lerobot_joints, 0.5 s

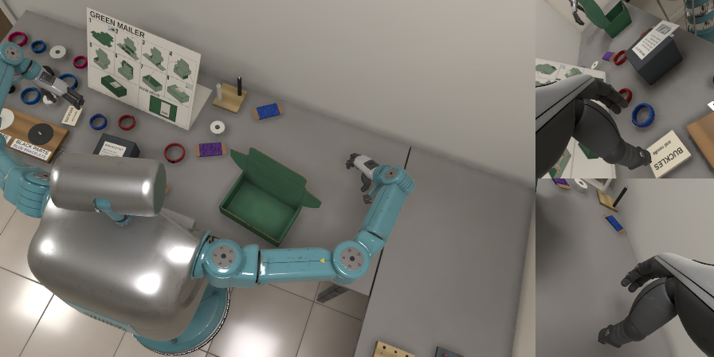R joints 89 74 -84 64 122 -66 -63, 518 -513 135, 0 0 -100, 71 71 0, 72, tips 15 3 125, 21 90 126, 4 91 125. L joints 41 69 -19 73 107 -98 -87, 427 483 119, 0 -1 -100, -12 99 -1, 72, tips 15 -3 124, 21 -90 126, 4 -90 125. Torso joints 272. Base. Camera -71 -348 1381, 36 8 -93, 34 -94 5
{"right_j1.pos": 88.6, "right_j2.pos": 73.9, "right_j3.pos": -83.8, "right_j4.pos": 64.2, "right_j5.pos": 121.7, "right_j6.pos": -65.8, "right_j7.pos": -63.1, "right_grip.pos": 75, "right_thumb_x.pos": 15.2, "right_thumb_y.pos": 2.9, "right_thumb_z.pos": 124.7, "right_index_x.pos": 21.3, "right_index_y.pos": 89.8, "right_index_z.pos": 125.7, "right_middle_x.pos": 4.2, "right_middle_y.pos": 90.5, "right_middle_z.pos": 125.4, "left_j1.pos": 40.8, "left_j2.pos": 69.1, "left_j3.pos": -19.4, "left_j4.pos": 73.1, "left_j5.pos": 106.7, "left_j6.pos": -97.7, "left_j7.pos": -87.3, "left_grip.pos": 75, "left_thumb_x.pos": 15.3, "left_thumb_y.pos": -2.9, "left_thumb_z.pos": 124.3, "left_index_x.pos": 21.2, "left_index_y.pos": -90.0, "left_index_z.pos": 125.6, "left_middle_x.pos": 4.0, "left_middle_y.pos": -90.2, "left_middle_z.pos": 125.2, "t1.pos": 271.7, "forward.pos": 0.0, "left.pos": 0.0, "turn_left.pos": 0.0}

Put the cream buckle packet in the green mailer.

{"right_j1.pos": 88.6, "right_j2.pos": 73.9, "right_j3.pos": -83.8, "right_j4.pos": 64.2, "right_j5.pos": 121.7, "right_j6.pos": -65.8, "right_j7.pos": -63.0, "right_grip.pos": 75, "right_thumb_x.pos": 15.3, "right_thumb_y.pos": 3.0, "right_thumb_z.pos": 124.7, "right_index_x.pos": 21.2, "right_index_y.pos": 90.0, "right_index_z.pos": 125.7, "right_middle_x.pos": 4.3, "right_middle_y.pos": 90.7, "right_middle_z.pos": 125.5, "left_j1.pos": 40.0, "left_j2.pos": 67.5, "left_j3.pos": -20.1, "left_j4.pos": 67.6, "left_j5.pos": 104.6, "left_j6.pos": -97.5, "left_j7.pos": -93.2, "left_grip.pos": 75, "left_thumb_x.pos": 15.3, "left_thumb_y.pos": -2.9, "left_thumb_z.pos": 124.3, "left_index_x.pos": 21.2, "left_index_y.pos": -90.2, "left_index_z.pos": 125.6, "left_middle_x.pos": 4.0, "left_middle_y.pos": -90.2, "left_middle_z.pos": 125.1, "t1.pos": 271.7, "forward.pos": 0.0, "left.pos": 0.0, "turn_left.pos": 0.0}
